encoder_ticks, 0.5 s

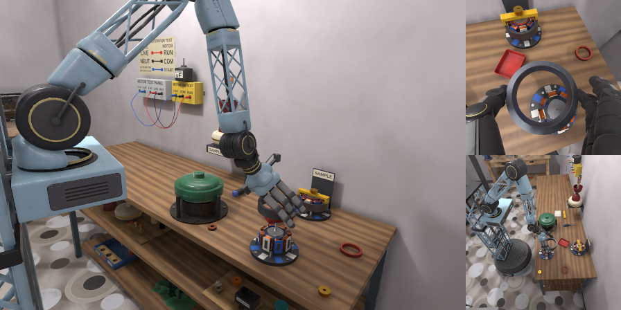R joints 1 41 -15 133 -22 -32 109, 657 -128 150, 58 -6 -81, -9 -100 1, 124, tips 0 -76 176, 30 95 176, 0 71 179, -30 100 174. Torso joints 633. Base. Camera 12 -741 583, 57 77 -29, 81 -59 3
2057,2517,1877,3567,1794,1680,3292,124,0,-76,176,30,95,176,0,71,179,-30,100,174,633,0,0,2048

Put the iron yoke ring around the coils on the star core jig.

2154,2567,1879,3585,1687,1591,3249,109,0,-44,178,30,94,176,0,20,175,-30,100,175,633,0,0,2048
